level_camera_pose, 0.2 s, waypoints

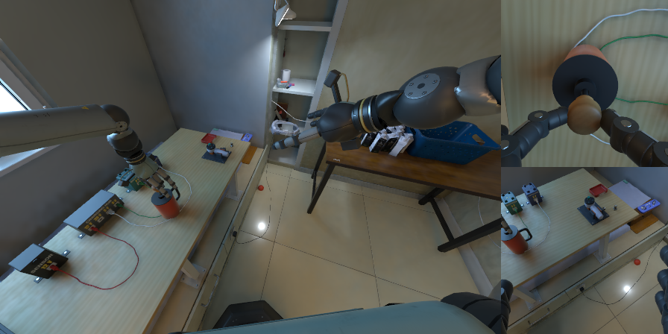R 123 242 360, -51 63 59, 76 0 65, 126, tips 0 -75 145, 23 74 147, 0 74 147, -23 74 147. L -388 537 424, 1 100 1, -94 0 34, 24, tips 0 21 144, 23 -80 144, 0 -20 146, -23 -78 145. Base. Camera 741, 0 71 70, 100 0 0
R531561340449563559576500565126t500500500i500500500m500500500r500500500 L403634356501600501406500534024t500500500i500500500m500500500r500500500 B500500500

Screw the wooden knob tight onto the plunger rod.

L403635356500600501430500571009t500482493i500502501m500528488r500501500
